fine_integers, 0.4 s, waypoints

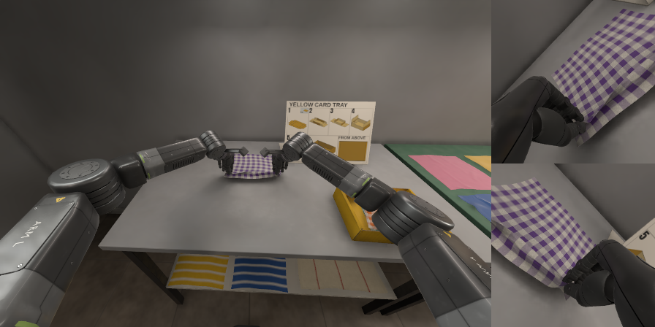R 667 -110 886, 1 0 -100, 98 18 1, 0, tips 14 41 124, 22 51 126, 3 50 125, -13 47 122, -28 49 109. L 668 96 886, 0 0 -100, -99 17 0, 0, tips 18 -36 125, 21 -49 125, 2 -47 124, -13 -46 122, -28 -49 109. Base. Head 2 34. Camera 120 3 1359, 78 3 -62, 4 -100 0
66683,-11043,88626,20023,24135,91,0,1420,4140,12448,2165,5119,12594,265,5001,12497,-1274,4725,12198,-2753,4930,10918,66840,9591,88555,-20288,23985,-92,0,1757,-3592,12519,2143,-4937,12536,228,-4740,12416,-1256,-4641,12193,-2763,-4905,10933,0,0,0,364,5943

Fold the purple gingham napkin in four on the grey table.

63787,-10800,93082,19786,23855,404,0,2056,7966,10244,1869,2906,11490,457,3996,11921,-1274,4722,12200,-2754,4924,10917,63790,9801,92881,-20182,23642,-319,0,2038,-7648,10406,1807,-2702,11424,453,-4034,11906,-1257,-4640,12195,-2766,-4951,10929,-8,-13,2,335,5944
